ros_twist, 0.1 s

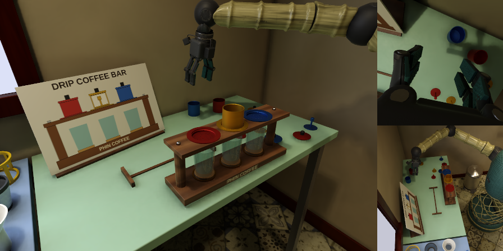R 905 -163 199, 20 1 -98, 6 -100 0, 75. Camera 210 367 433, 74 -50 -45, -58 -82 -3

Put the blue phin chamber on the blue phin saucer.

twist: {linear: {x: 0.183, y: -0.072, z: -0.129}, angular: {x: 0.03, y: -0.13, z: -0.17}}
gripper: {position: 0.075}
